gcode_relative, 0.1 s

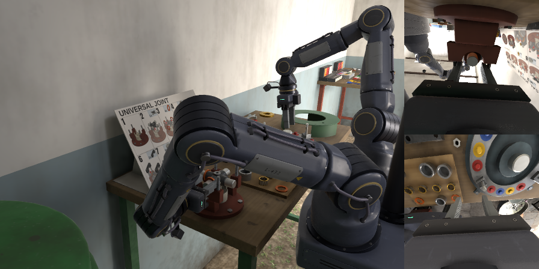R 370 -314 1008, -16 1 -99, 0 -100 -1, 49. L 420 186 951, 2 -100 -1, 100 2 0, 44. Base. Camera -25 840 1375, 54 -77 -34, -82 -58 1

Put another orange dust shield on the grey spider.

T1 G91 G1 X-15.4 Y15.7 Z-14.1 A0.0 B5.7 C-0.2 S48.7
T2 G91 G1 X-2.9 Y11.5 Z11.9 A2.2 B-1.9 C-1.5 S44.2
